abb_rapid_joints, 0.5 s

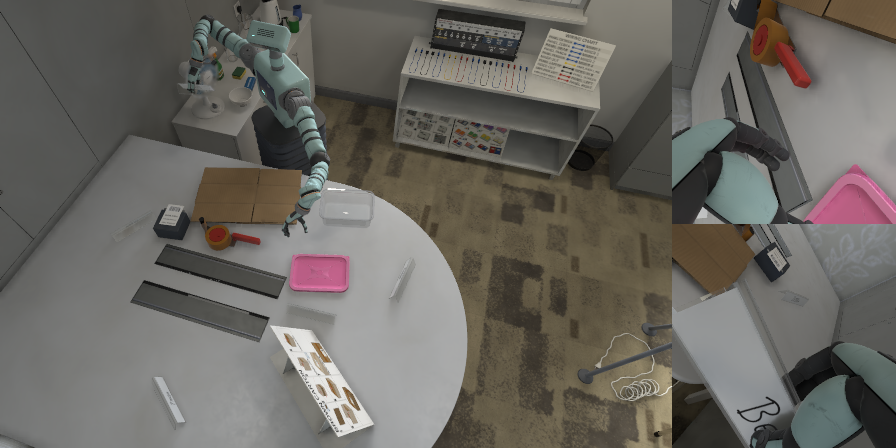R joints 72 92 -44 137 112 -82 51, 361 -223 1312, 12 -16 -98, 79 61 0, 28, tips 13 17 104, 17 58 105, 3 56 105. L joints 15 71 37 55 97 -108 -45, 338 752 1204, 5 41 -91, -87 47 16, 63, tips 13 -2 105, 18 -77 106, 4 -77 105. Torso joints 432. Base. Camera 742 1731 2758, -30 -49 -82, -84 54 -2
T_ROB_R: MoveAbsJ [71.8,91.8,-43.9,136.8,112.1,-82.0,51.1], vmax, fine, tool0;
T_ROB_R: g_MoveTo 27.6;
T_ROB_R: Set_thumb [12.7,17.0,104.3];
T_ROB_R: Set_index [17.3,58.0,105.3];
T_ROB_R: Set_middle [3.4,56.4,104.8];
T_ROB_L: MoveAbsJ [15.4,70.7,36.9,54.6,97.2,-108.2,-44.9], vmax, fine, tool0;
T_ROB_L: g_MoveTo 63.1;
T_ROB_L: Set_thumb [12.9,-1.6,104.8];
T_ROB_L: Set_index [17.7,-77.3,105.5];
T_ROB_L: Set_middle [3.6,-77.2,105.2];
Set_torso [431.9];
Set_base [0.0,0.0,0.0];

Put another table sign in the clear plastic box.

T_ROB_R: MoveAbsJ [71.7,92.0,-43.8,136.7,112.2,-81.8,50.9], vmax, fine, tool0;
T_ROB_R: g_MoveTo 12.7;
T_ROB_R: Set_thumb [13.8,30.9,101.4];
T_ROB_R: Set_index [17.7,49.1,102.6];
T_ROB_R: Set_middle [3.5,52.5,103.6];
T_ROB_L: MoveAbsJ [15.2,70.7,37.1,55.0,97.3,-108.3,-44.6], vmax, fine, tool0;
T_ROB_L: g_MoveTo 63.5;
T_ROB_L: Set_thumb [12.9,-0.7,104.8];
T_ROB_L: Set_index [17.7,-77.5,105.5];
T_ROB_L: Set_middle [3.6,-77.1,105.2];
Set_base [33.4,17.4,-17.6];
